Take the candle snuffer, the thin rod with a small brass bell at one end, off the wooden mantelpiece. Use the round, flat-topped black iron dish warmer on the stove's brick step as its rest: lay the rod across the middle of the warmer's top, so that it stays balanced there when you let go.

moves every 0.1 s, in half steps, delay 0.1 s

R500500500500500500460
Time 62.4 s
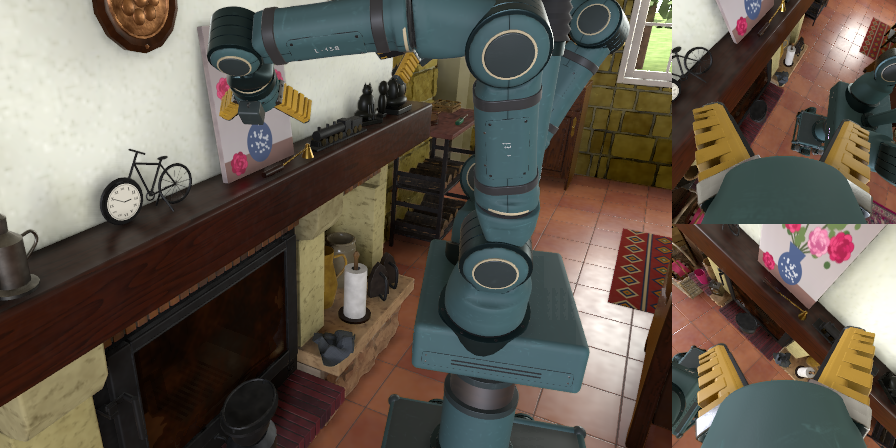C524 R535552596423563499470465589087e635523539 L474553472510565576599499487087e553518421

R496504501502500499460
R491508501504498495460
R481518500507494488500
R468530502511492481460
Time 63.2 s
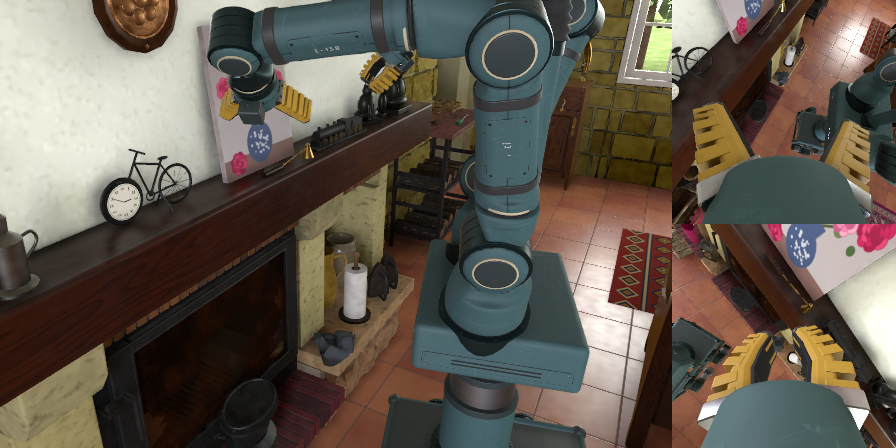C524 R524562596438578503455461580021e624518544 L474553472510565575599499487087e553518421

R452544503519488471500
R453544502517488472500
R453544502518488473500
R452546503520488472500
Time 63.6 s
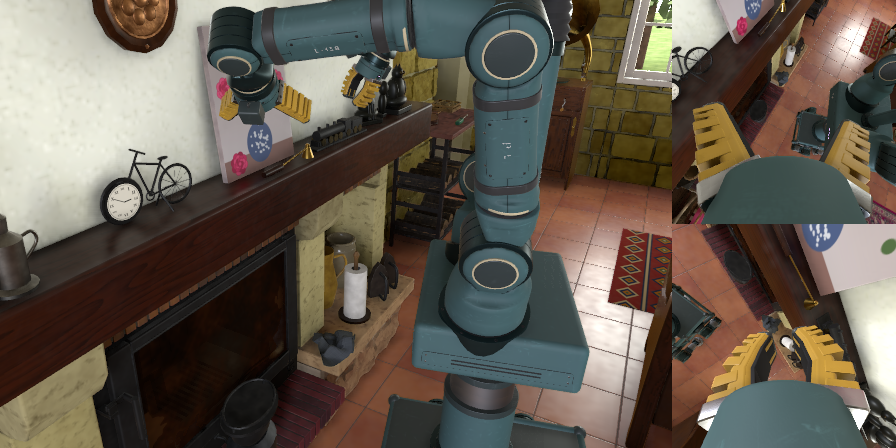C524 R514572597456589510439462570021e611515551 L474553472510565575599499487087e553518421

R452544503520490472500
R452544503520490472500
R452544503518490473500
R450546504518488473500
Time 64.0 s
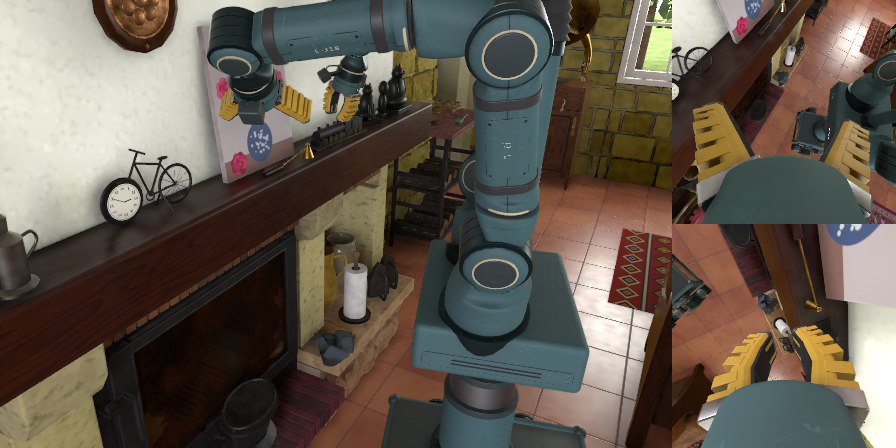C524 R503582598474594520426467559021e597515563 L474553472510565575599499487087e553518421

R444548506518488473500
R438550508517490475500
R434550512515492478500
R433548515512494485500
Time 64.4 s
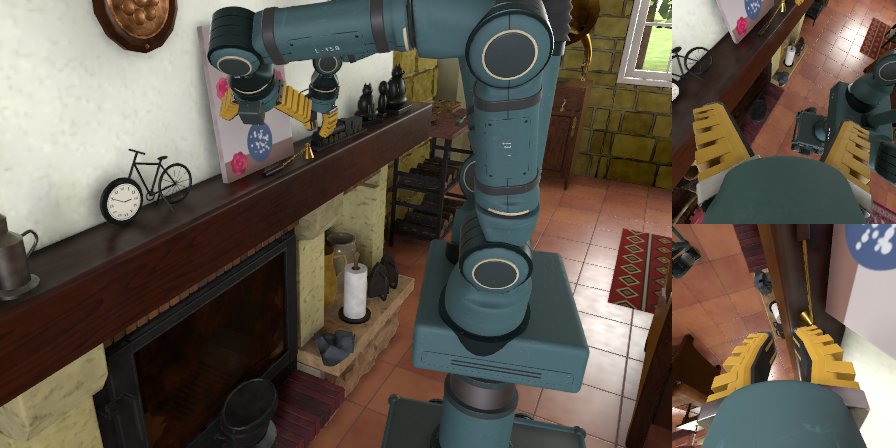C524 R491592600491595531416476549021e579522578 L474553472510565575599499487087e553518421

R439542516507496493500
R447534514504496495500
R460524512
R473516510
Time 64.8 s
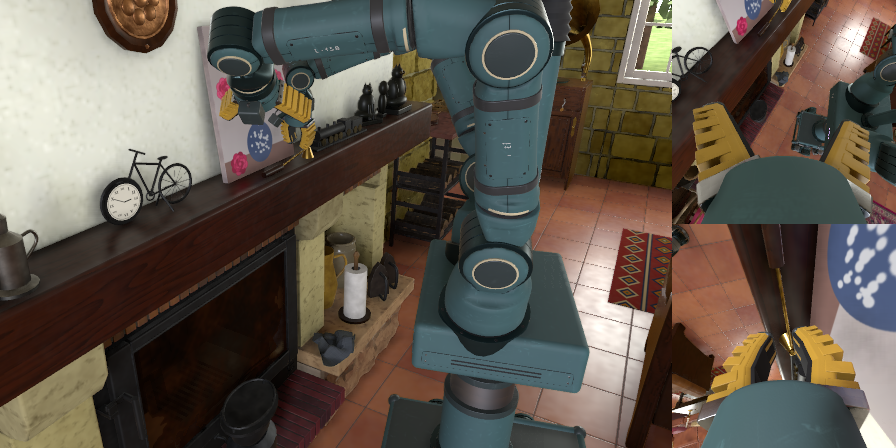C524 R478601603497594535413480545021e562531586 L474553472510565575599499487087e553518421

R487508506
hold
hold
hold
R500502500
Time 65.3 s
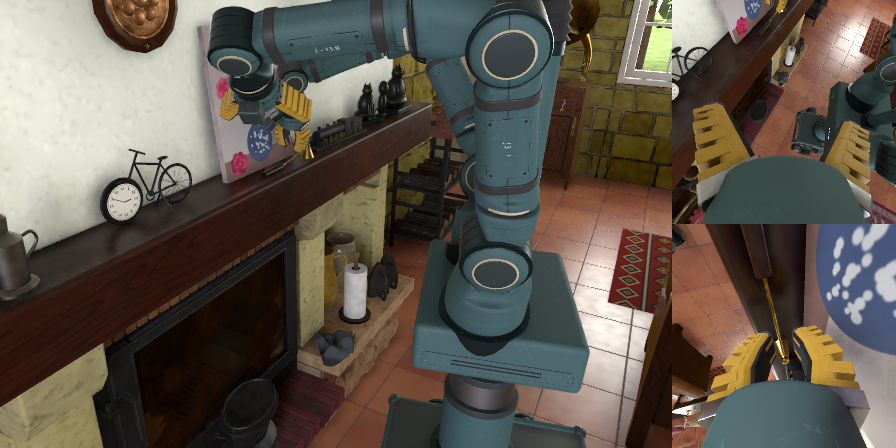C524 R475603604496594535413480545021e558534587 L474553472510565575599499487087e553518421

R500508500
R500512500
R501512502
R501510502
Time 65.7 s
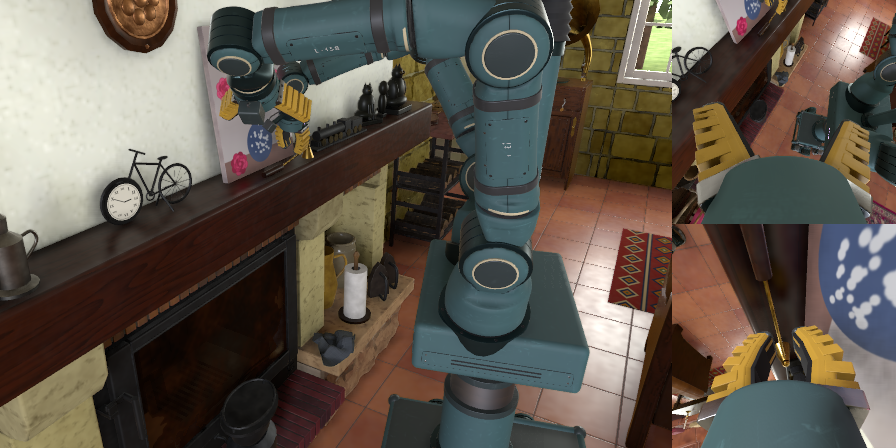C524 R475604604496594535413480545021e558534588 L474553472510565575599499487087e553518421

R500510500
R500512500
R500512500
R500512500
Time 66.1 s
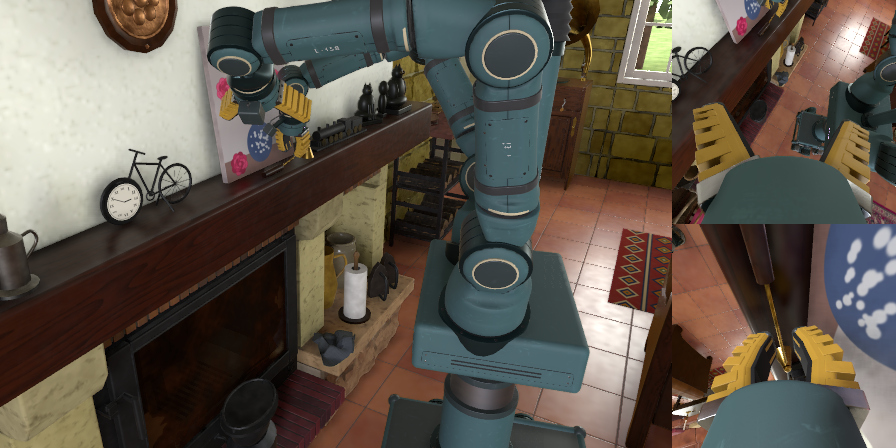C524 R475607604496594535413480545021e557535588 L474553472510565575599499487087e553518421

R500510500
R500510500
R500512500
R500512500
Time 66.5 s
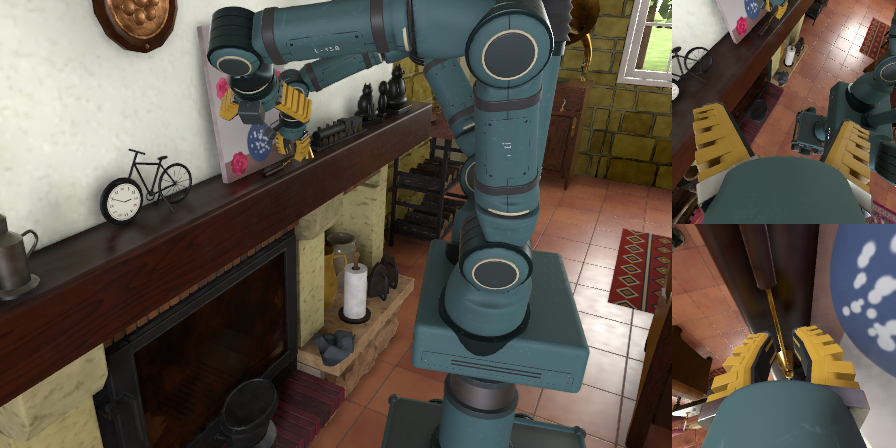C524 R475609604496594535413479545021e557535588 L474553472510565575599499487087e553518421

R500512500
R500510500
R500508500
R500508500
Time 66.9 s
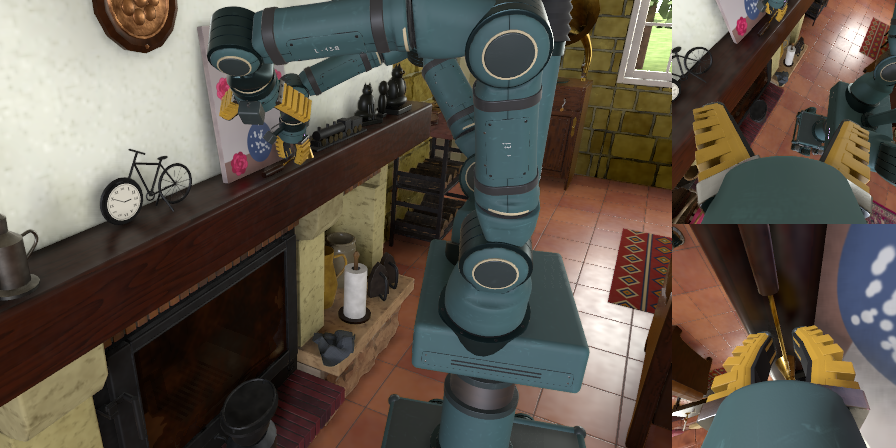C524 R475612604496594535413480545021e556536589 L474553472510565575599499487087e553518421

R500508500
R500500500
hold
hold
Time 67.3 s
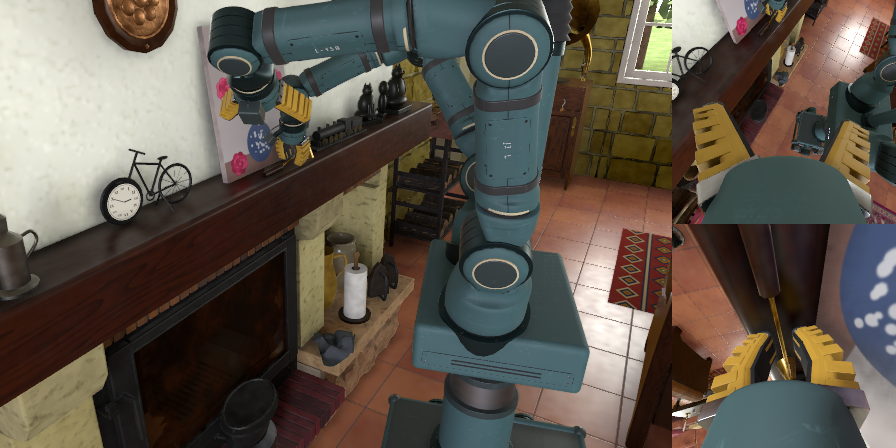C524 R475612604496594535413480545021e556536589 L474553472510565575599499487087e553518421

hold
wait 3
R500502500
R500502500500500500479
hold
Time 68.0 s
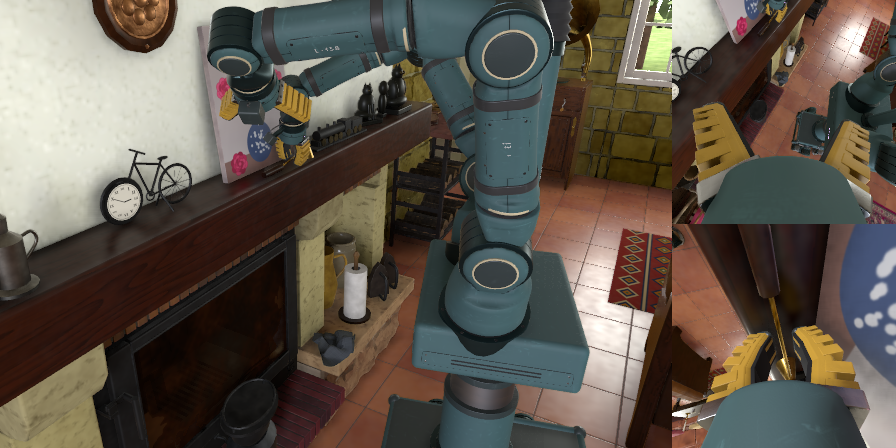C524 R475612604496594535413480545021e556536589 L474553472510565575599499487087e553518421

hold
hold
hold
hold
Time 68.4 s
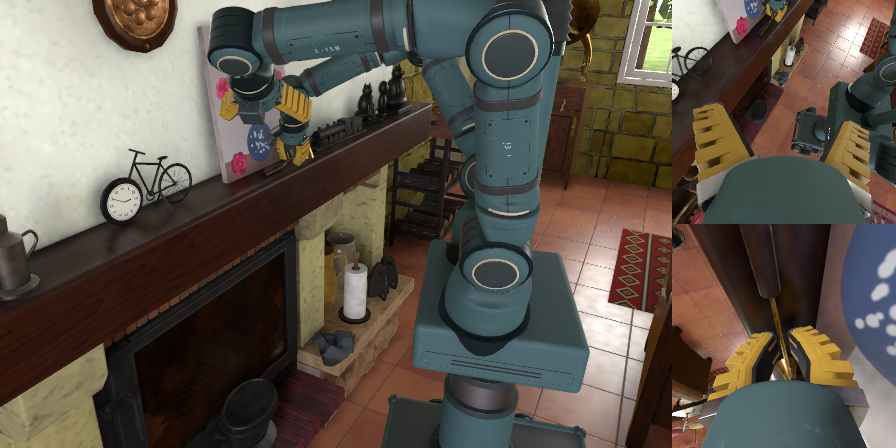C524 R475613604496594535413480545004e556536589 L474553472510565575599499487087e553518421

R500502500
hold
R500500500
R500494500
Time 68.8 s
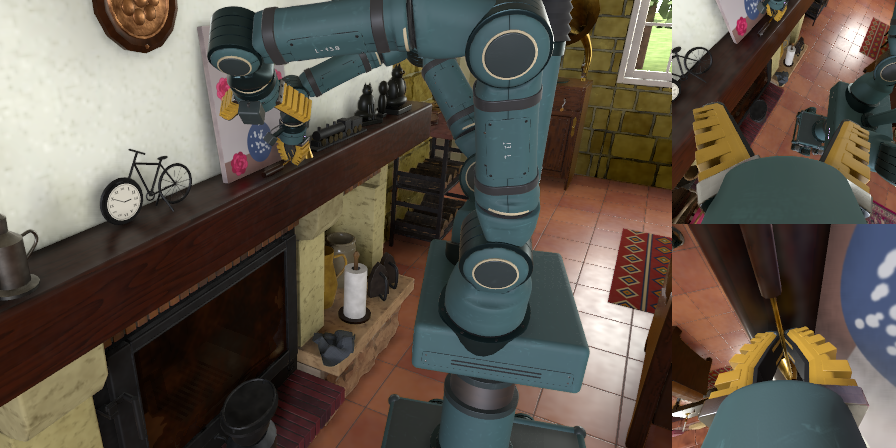C524 R475612604496594535413480545003e556536589 L474553472510565575599499487087e553518421

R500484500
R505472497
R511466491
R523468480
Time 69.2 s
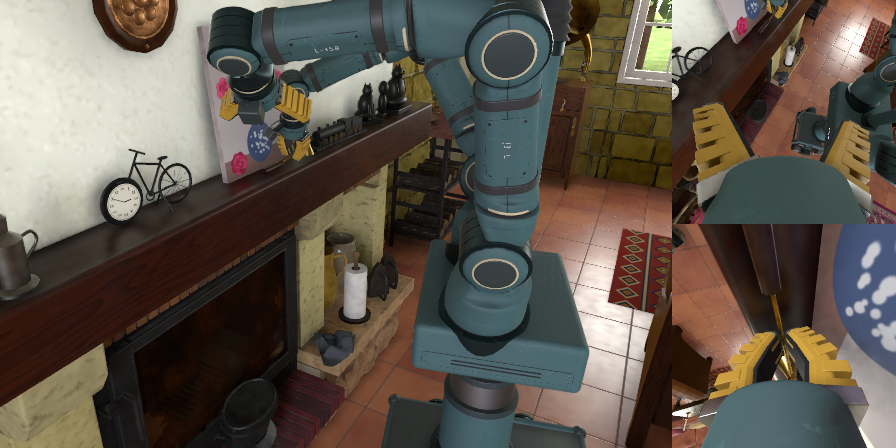C524 R476608604496594535413479545008e557535588 L474553472510565575599499487087e553518421

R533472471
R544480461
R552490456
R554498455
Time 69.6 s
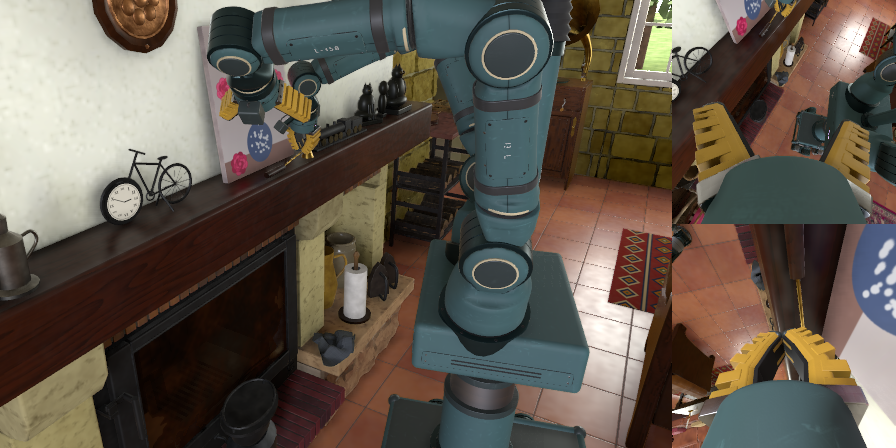C524 R484603597496594535413479545000e564529584 L474553472510565575599499487087e553518421

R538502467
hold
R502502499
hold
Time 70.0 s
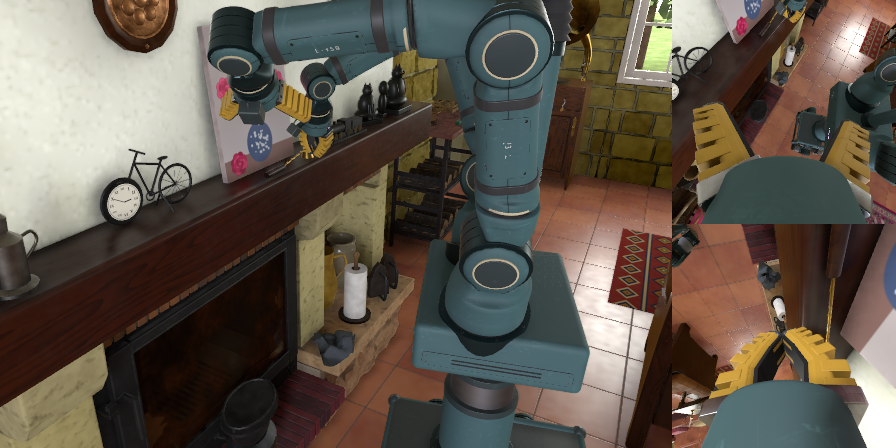C524 R491603591496594535413479545000e570525580 L474553472510565575599499487087e553518421

hold
R492500506499500498519
R477502513498500497500
R457504526497498492500
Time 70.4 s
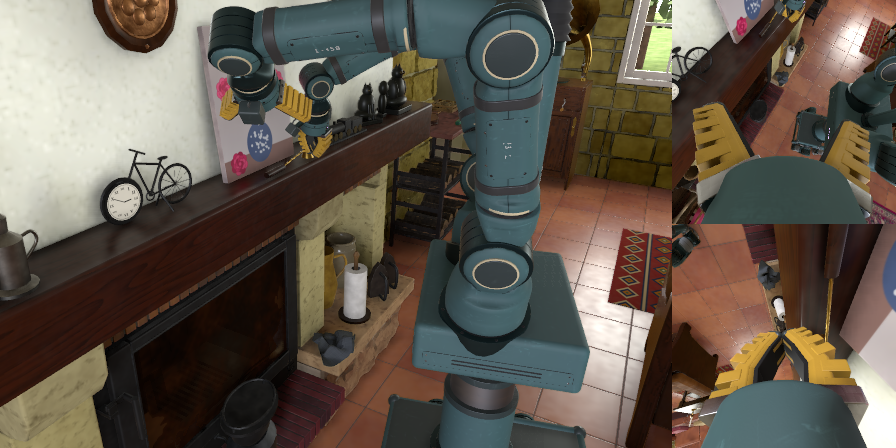C524 R489603592497594535413480545000e569525581 L475553472510565576599499487087e553518421

R442504536495498489500
R442508536493498490500
R452514529496498493500
R467514519
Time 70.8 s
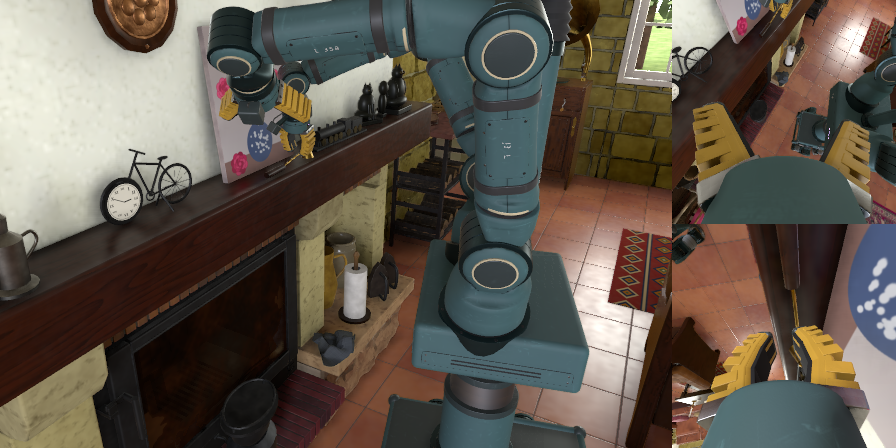C524 R478605599503595531411489545021e559532585 L474553472510565575599499487087e553518421

R482512509502500499500
hold
R498502501500500500500
hold
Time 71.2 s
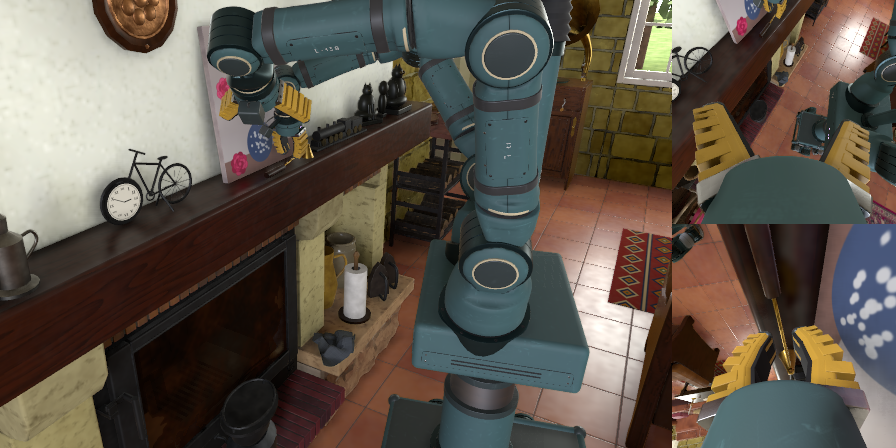C524 R474607601504595531411490545021e553536587 L474553472510565575599499487087e553518421

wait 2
R500502500
R500508500
R501512502500498500500
R501512502
